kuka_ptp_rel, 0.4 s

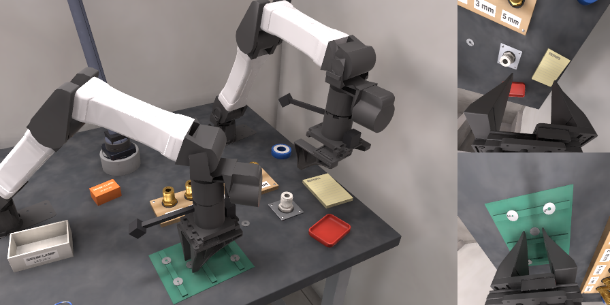R joints 41 46 64 69 90 -41, 403 -38 14, 1 0 -100, -99 13 -1, 32. L joints 1 27 73 82 90 0, 397 294 113, -5 0 -100, 1 100 0, 75. Camera 860 -290 607, -67 50 -55, 61 80 -1

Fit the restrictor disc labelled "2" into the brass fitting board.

R: PTP_REL {A1 0.00, A2 -0.07, A3 0.11, A4 0.18, A5 -0.49, A6 0.11}
R: GRIP(21.8)
